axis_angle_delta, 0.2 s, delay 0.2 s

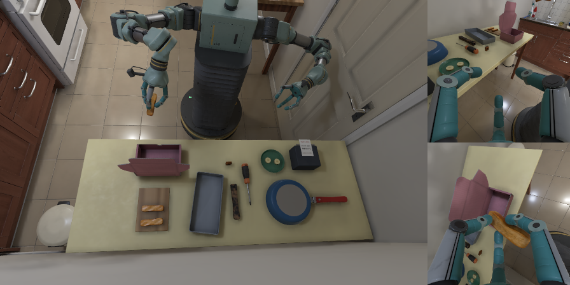R 598 -276 309, 50 -21 -84, -85 7 -52, 29, tips 0 -22 147, 19 11 147, -20 11 147. L 403 323 149, 62 -72 -31, -49 -66 57, 67, tips 0 42 146, 36 -21 146, -36 -21 146. Base. Camera 1078 -68 1079, -41 6 -91, -8 99 10

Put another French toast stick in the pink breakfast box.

right position: 0.2 -0.6 -0.3; rotation: 0.92 0.39 -0.07 0.3; gripper: 2.9; index: -0.1 0.0 0.0; middle: 0.0 0.0 0.0
left position: 0.2 -0.6 0.1; rotation: 0.97 0.18 0.14 0.2; gripper: 6.8; thumb: 0.0 0.0 0.1; index: 0.0 0.0 0.0; middle: 0.0 0.0 0.0
base: -0.1 0.3 -0.2
